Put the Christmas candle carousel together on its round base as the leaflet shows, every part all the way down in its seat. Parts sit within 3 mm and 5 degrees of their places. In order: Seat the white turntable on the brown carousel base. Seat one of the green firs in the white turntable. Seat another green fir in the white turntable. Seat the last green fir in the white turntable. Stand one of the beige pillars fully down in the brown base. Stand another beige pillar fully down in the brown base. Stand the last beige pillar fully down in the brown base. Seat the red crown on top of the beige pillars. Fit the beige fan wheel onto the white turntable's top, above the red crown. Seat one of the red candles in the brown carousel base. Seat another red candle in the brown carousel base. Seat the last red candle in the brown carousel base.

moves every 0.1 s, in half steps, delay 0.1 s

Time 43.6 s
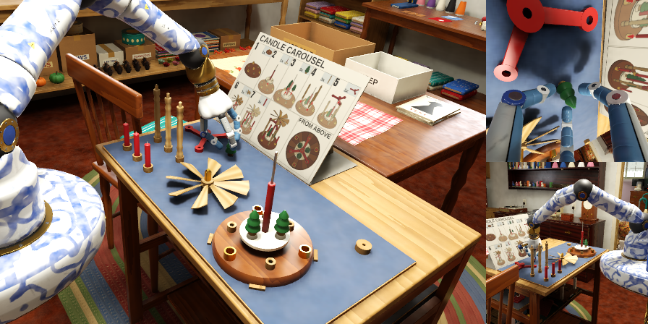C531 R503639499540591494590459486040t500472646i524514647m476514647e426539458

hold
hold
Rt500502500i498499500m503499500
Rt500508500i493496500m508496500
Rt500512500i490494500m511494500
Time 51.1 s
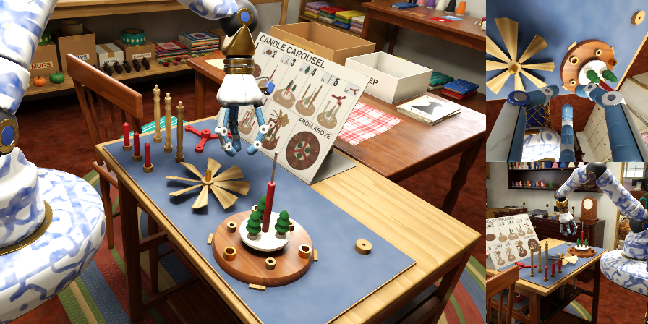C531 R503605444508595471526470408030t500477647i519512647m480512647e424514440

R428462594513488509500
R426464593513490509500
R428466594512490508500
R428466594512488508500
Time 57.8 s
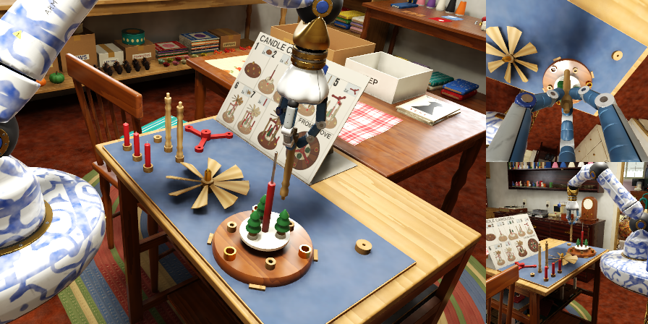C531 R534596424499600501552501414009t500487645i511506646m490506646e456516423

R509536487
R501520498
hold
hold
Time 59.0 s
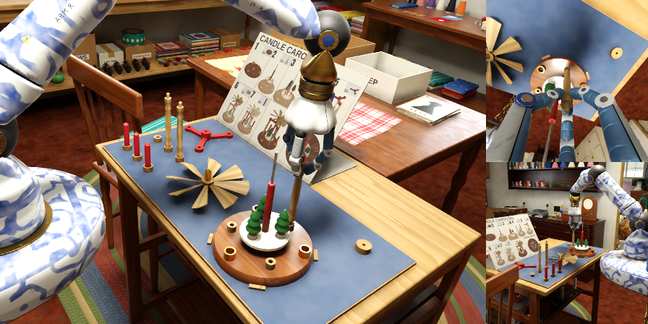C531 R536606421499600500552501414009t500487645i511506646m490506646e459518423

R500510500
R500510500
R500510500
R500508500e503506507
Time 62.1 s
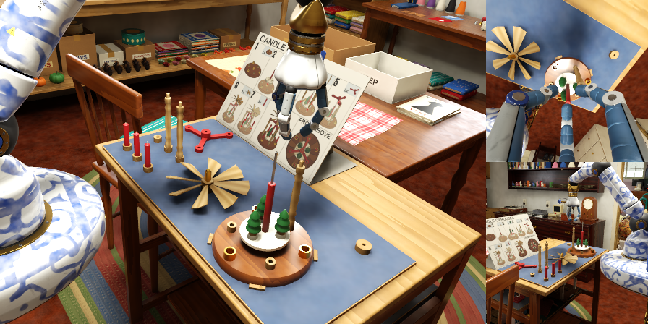C531 R526586432500600501553500415030t500477646i520511647m481511646e444509423

R414486590500494500500
R414494590502494501500
R413498591501494503500
R412498589499494502500
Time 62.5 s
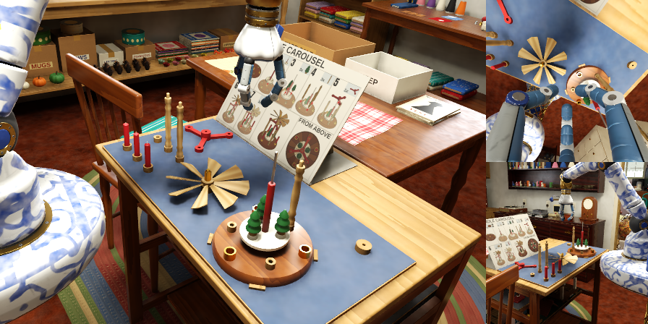C531 R507583451500600501557501418030t500477646i520511647m481511646e431504424

R412500589500492500500
R412502589502492501500
R414504590502494501500
R414508590500494500500e463512528
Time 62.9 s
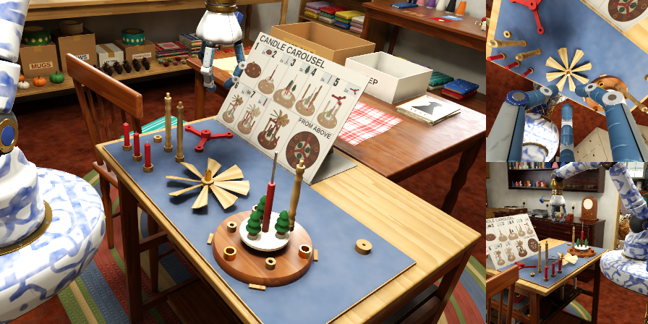C531 R488583471500600500561500421030t500477646i520511647m481511646e422504426

R414514590499494502500
R415522588502494501500
R418532583502494501500
R432544568
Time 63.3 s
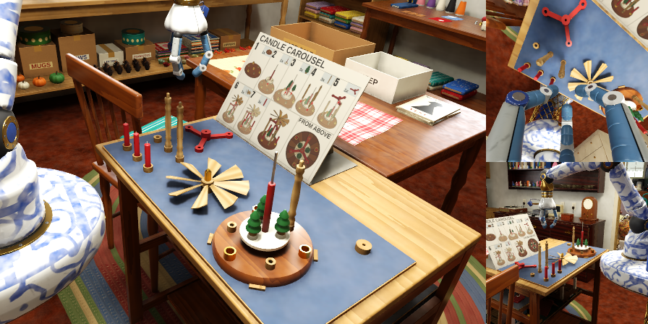C531 R470587491500600500565500424030t500477646i520511647m481511646e414508434

R450554551
R474552526502498501500
R490542508
R500522500
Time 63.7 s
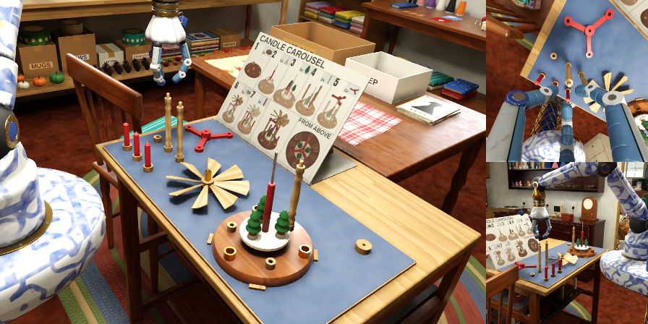C531 R460598500500600499566500425030t500477646i520511647m481511646e412512439

hold
R500500500
hold
R500502500
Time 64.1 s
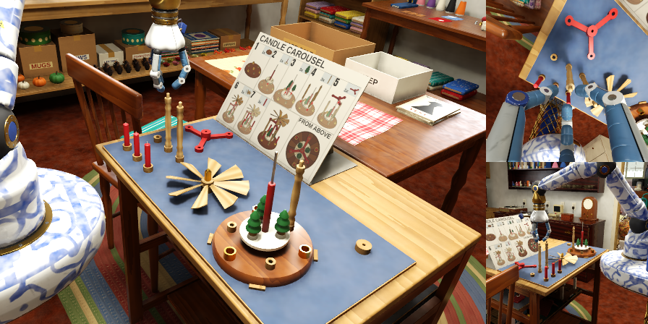C531 R461600500500600500566500425030t500477646i520511647m481511646e412513440

R504518498
R507536497
R506544499
R503540499
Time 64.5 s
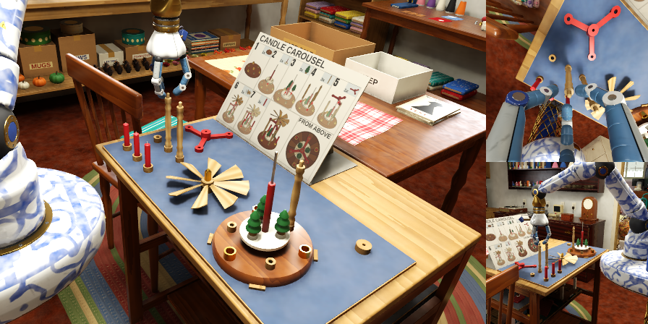C531 R461608500500600500566500425030t500477646i520511647m481511646e413514442

R501532498
R501524498
R500512500
hold
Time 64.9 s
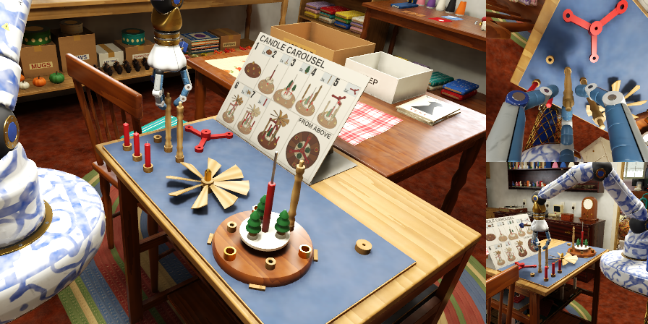C531 R462612500500600500566500425030t500477646i520511647m481511646e413516443

hold
Rt500502500i498499500m501499500
Rt500504500i496498500m503498500
hold
Rt500504500i496498500m504498500
Rt500504500i496497500m504498500
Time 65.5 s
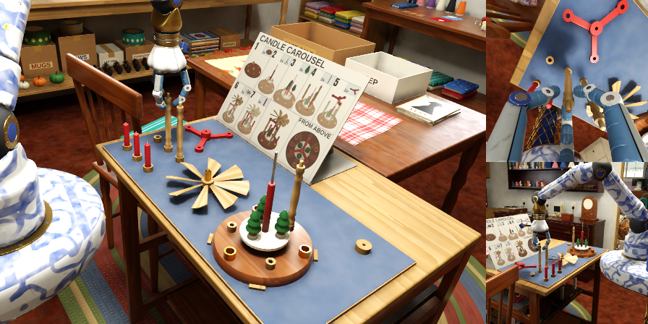C531 R462612500500600500566500425023t500480646i517510647m483510646e413516443

Rt500504500i496497500
Rt500504500i496497500m504498500
Rt500504500i495498500m504498500
Rt500504500i495498500m504498500
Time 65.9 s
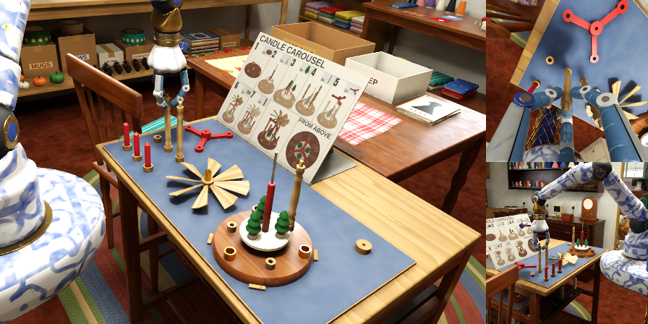C531 R462612500500600500566500425014t500485646i513507647m487508647e413516443

Rt500506497i490495494m509495495
Rt500514492i481489486m518489487
Rt500520487i474485479m526485480
Ri476485482m525487482
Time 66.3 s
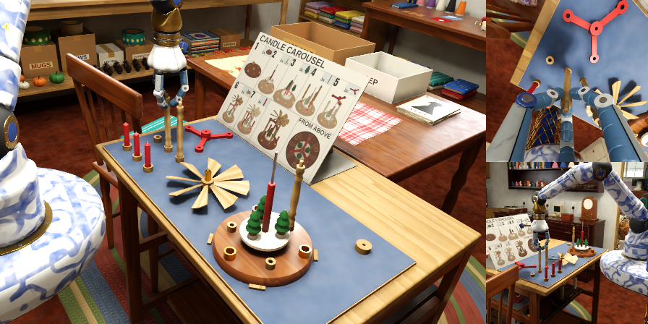C531 R462612500500600500566500425010t500487646i510506646m488506646e413516443

Rt500518489
hold
hold
R500476500
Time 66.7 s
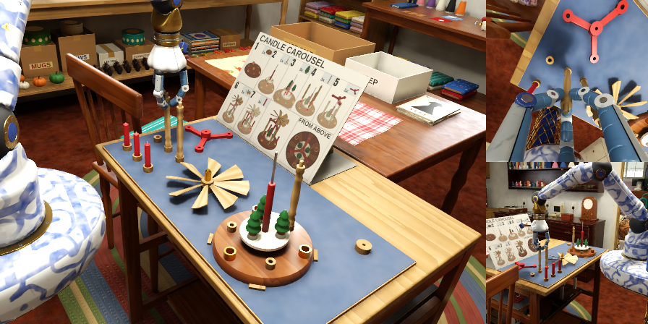C531 R462612500500600500566500425009t500487645i510506646m488506646e413516443

R501452498
R497438491e488478478
R492434478500498500500
R492428450500488500500
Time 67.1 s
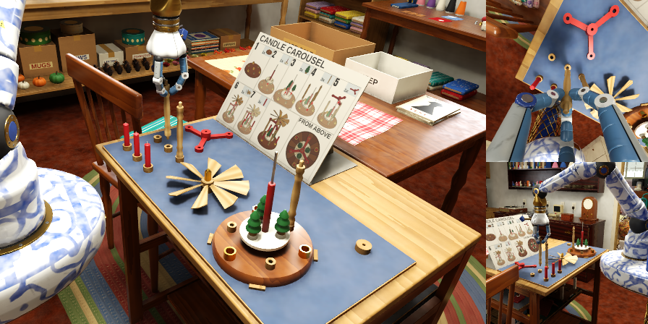C531 R461600498500600501567501425009t500487645i510506646m488506646e411511438

R495426419498480499500
R511434402497470501500
R529448395497462501500
R549462394499458502500
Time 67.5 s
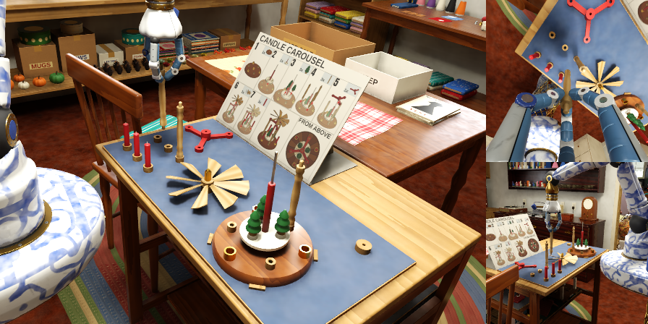C531 R464585475500600501583501445009t500487645i510506646m488506646e413499419

R560472396499458502500
R568482398497458501500
R574490400496458500500i478484482m525488482
R578498400497458501500
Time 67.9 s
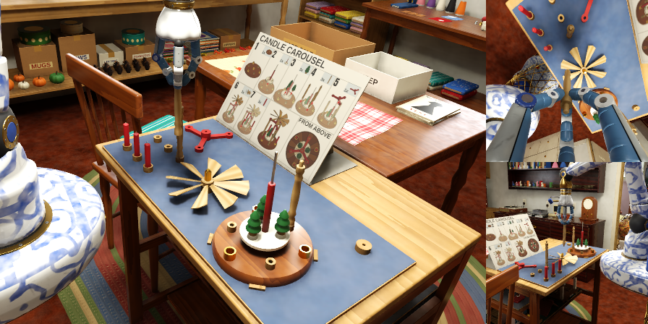C531 R477582456499600501595501470009t500487645i510506646m488506646e418494406

R578506400497458501500
R577516402497458501500
R575524406497458501500e526508515
R573534409498462499500
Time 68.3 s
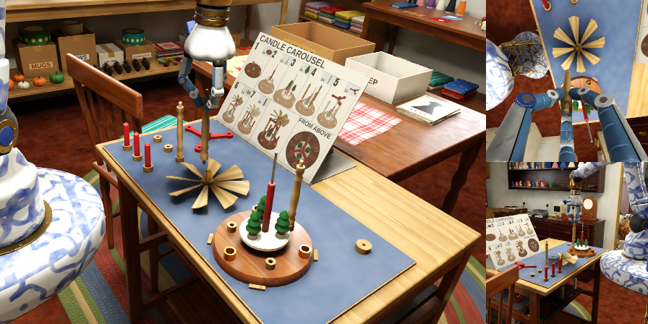C531 R493585434498600500600502501009t500487645i510506646m488506645e424495405

R568544413498468499500
R555554429498478499500
R540562449498488499500
R519554474498494499500
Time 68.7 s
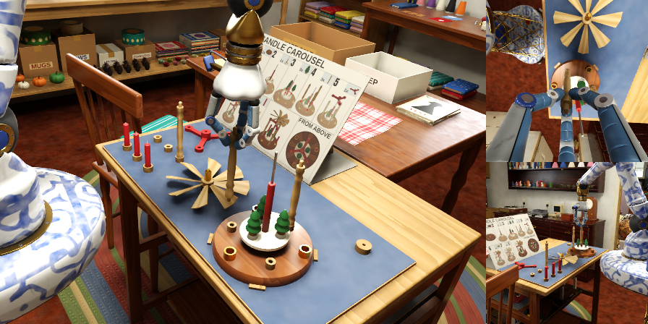C531 R505596419498600499598503519009t500487645i510506646m489506645e433499410

R505540492
R501522498
R500508500
hold
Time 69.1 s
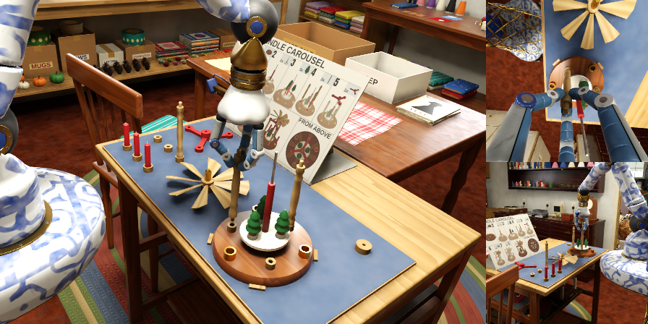C531 R506602418498600499598502520009t500487645i510506646m489506645e436500412

hold
hold
R500504500
R498508499
R498510499
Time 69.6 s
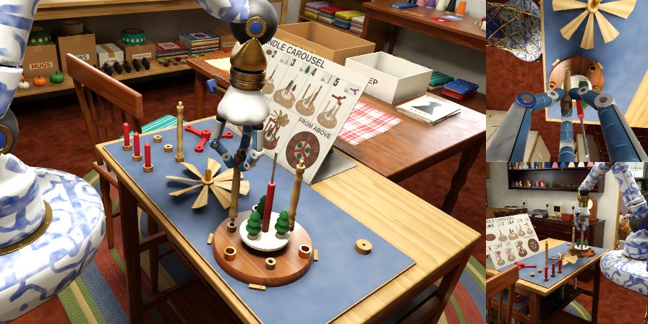C531 R505603418498600499598502519009t500487645i510506646m489506645e436500412

R500512500
R500512500
R500510500
R500510500
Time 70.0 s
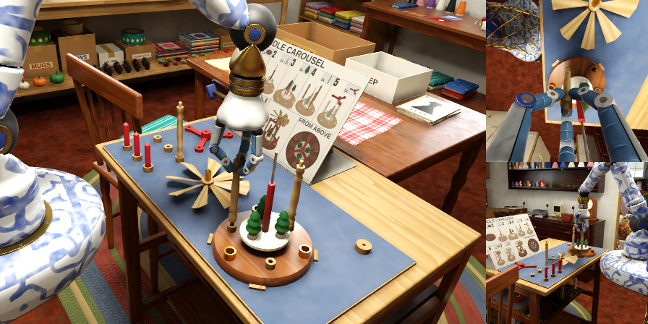C531 R505605418498600499598502519009t500487645i510506646m489506645e437501413

R500510500
R500510500
R500510500
R500508500
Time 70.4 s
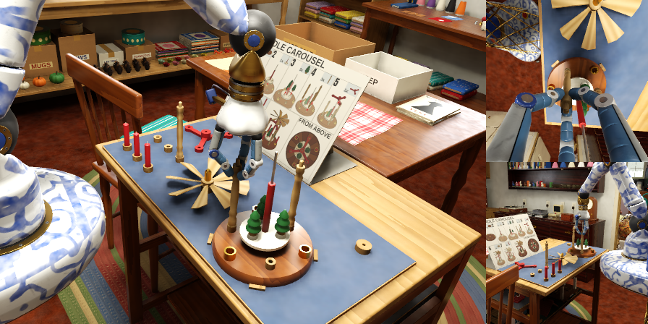C531 R505608418498600498598502519009t500487645i510506646m489506645e438502414

R500500500
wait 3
R500500500
hold
Ri479485484m524489484
Rt500509496i489492494m512495494
Rt500499500i499500500m500499500
Ri501500500m499500500
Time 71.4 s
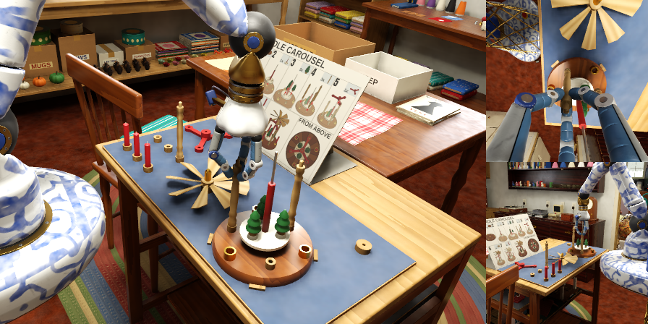C531 R505608418498600499598502519011t500486646i511506646m488506646e438502414

Rt500499500i501501500m499501500
Rt500499499i502501499m499501499
Rt500497499i502501499m498502499
Rt500494500i507504500m495503500
Rt500495501i506504501
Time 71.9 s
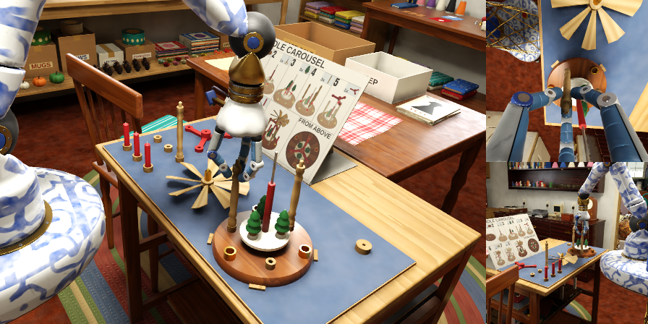C531 R505608418498600499598502519019t500482645i514508646m485508645e438502414

Rm497502501
Rt500499501
Rm499501501
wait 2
R500476500t500498500i501501500m499501500
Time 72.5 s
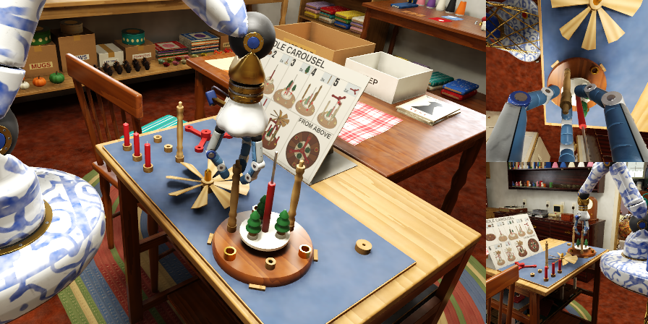C531 R505608418498600499598502519027t500479646i519511647m481511647e438502414

R500454500
R500442500
R498438506
R489432524500494500500
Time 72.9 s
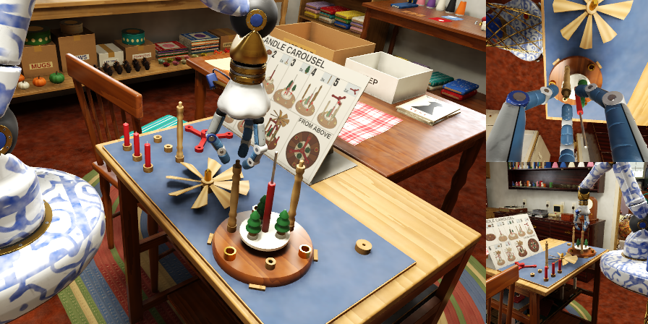C531 R505596418498600499598502519030t500477647i520512647m480512647e433498409

R477428547500488500500
R462436573500478500500
R453450591500466500500
R447466601502460501500
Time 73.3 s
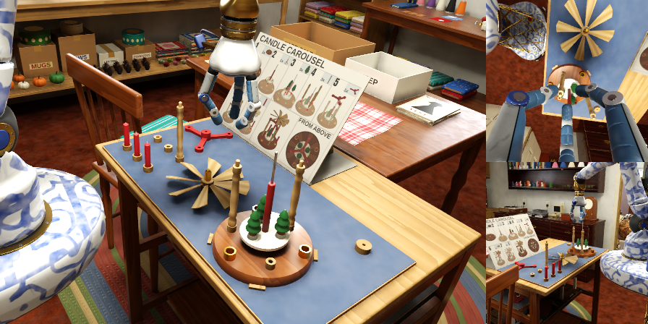C531 R497581436500600499592501539030t500477647i520512647m480512647e426495405

R444482606501458503500
R442494608502458501500
R441506610502460501500
R442516608502460501500e490514546
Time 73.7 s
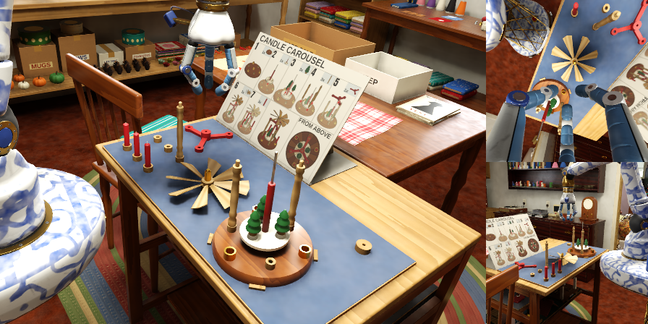C531 R486580456499600499578501563030t500477647i520512647m480512647e424496410

R444526606503458499500e489518550
R446536603503458499500e493520552
R447544597503462499500e496524554
R457556582502472501500
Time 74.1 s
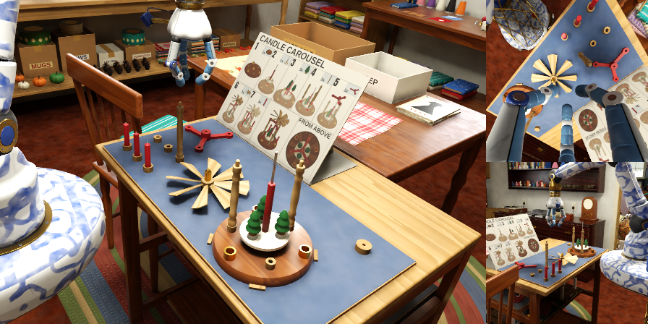C531 R474588479500600499555501583030t500477647i520512647m480512647e422501422

R468562560502482501500
R483556534
R494542510503498499500
R500524500
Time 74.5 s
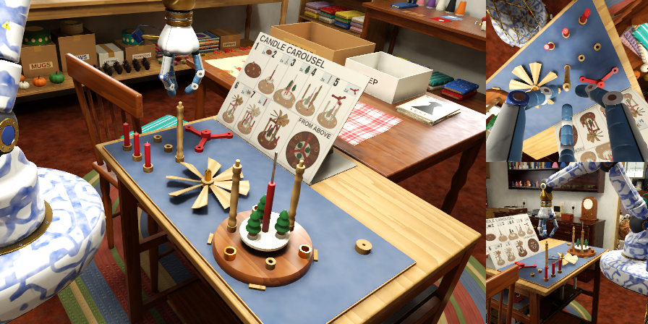C531 R470599488500600499548501588030t500477647i520512647m480512647e422506430

hold
hold
hold
hold
R505516496
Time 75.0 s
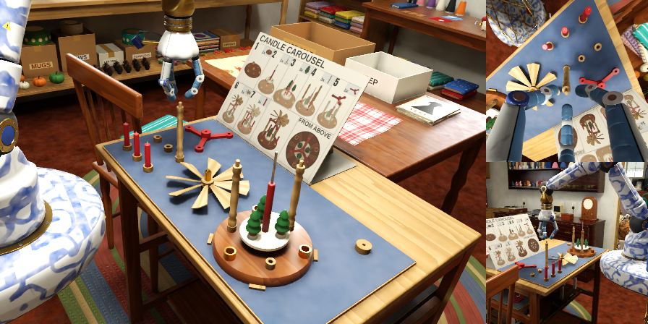C531 R470600488500600500548500588030t500477647i520512647m480512647e422506430

R509536494
R508544495
R503542499
R500532500
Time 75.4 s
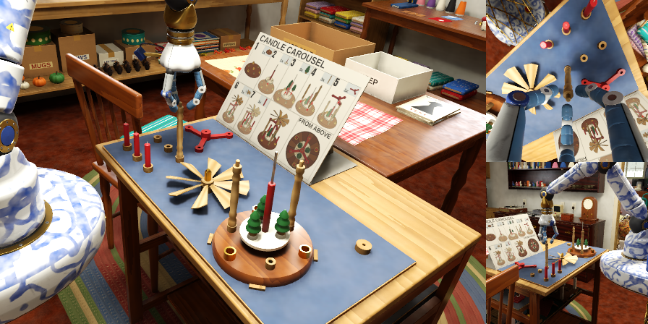C531 R471609487500600500548500588030t500477647i520512647m480512647e424508433

R501522498
R501512498
R500504500
hold
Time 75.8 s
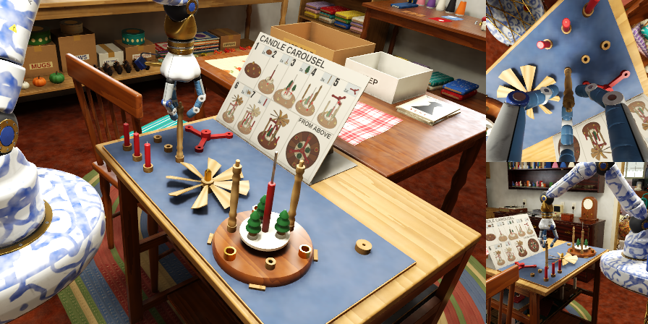C531 R471612487500600500548500588030t500477647i520512647m480512647e425509434

Rt500503500i498498500m502498500
Rt500505500i496497500m504497500
Ri496497500m504497500
Rt500505500i495497500m505498500
Rt500505500i495497500m505498500
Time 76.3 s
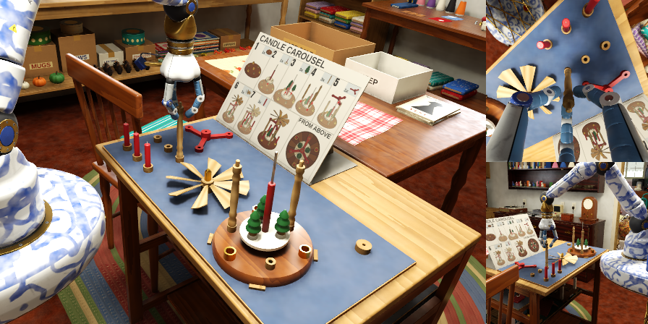C531 R471612487500600500548500588020t500482647i516509647m484509647e425509434

Rt500505500i495497500m505498500
Rt500505500i495497500m505497500
Rt500501500i498499499m501499499
Rt500508495i489494493m511493493
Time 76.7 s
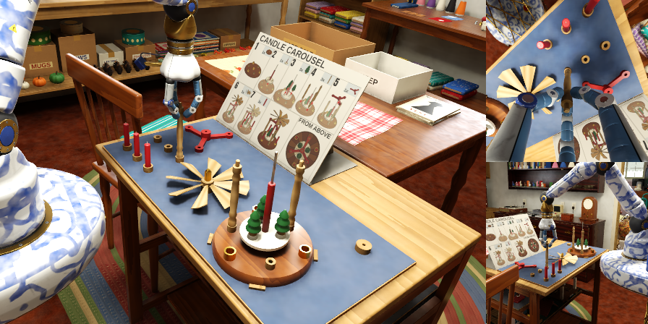C531 R471612487500600500548500588013t500486647i512507647m487508647e425509434

Rt500515491i480488486m520488486
Rt500521488i474485481m526485481
Rt500519489i475486482
Rt500519489m524486482
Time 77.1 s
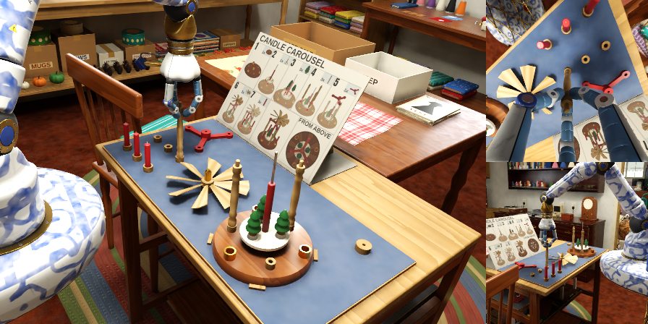C531 R471612487500600500548500588009t500487646i511506646m489507646e425509434

hold
hold
R500476500
R501452498
R504438491
